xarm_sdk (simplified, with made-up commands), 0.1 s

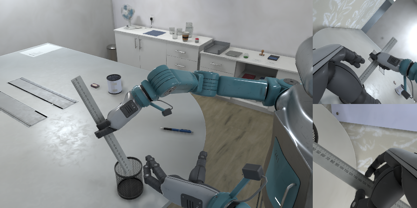R 690 20 220, 72 -30 -62, 39 92 0, 18, tips 17 24 107, 17 69 108, 6 45 65. L 479 187 268, 11 -99 -12, -99 -13 10, 96, tips 15 12 123, 21 -106 124, 4 -106 125. Camera 488 581 642, 7 -86 -51, -100 -7 -1
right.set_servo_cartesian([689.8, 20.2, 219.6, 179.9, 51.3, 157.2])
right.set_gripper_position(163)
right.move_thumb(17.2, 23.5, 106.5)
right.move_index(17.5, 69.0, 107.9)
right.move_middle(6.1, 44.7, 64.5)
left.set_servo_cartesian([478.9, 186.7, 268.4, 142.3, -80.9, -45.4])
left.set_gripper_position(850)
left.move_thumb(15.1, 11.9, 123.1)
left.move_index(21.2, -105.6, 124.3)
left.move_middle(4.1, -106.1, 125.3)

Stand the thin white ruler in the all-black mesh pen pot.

right.set_servo_cartesian([679.2, 25.0, 187.3, 180.0, 51.2, 157.3])
right.set_gripper_position(27)
right.move_thumb(16.6, 25.1, 105.3)
right.move_index(18.1, 64.4, 106.4)
right.move_middle(6.1, 44.8, 64.4)
left.set_servo_cartesian([478.8, 186.8, 268.5, 142.4, -81.0, -45.5])
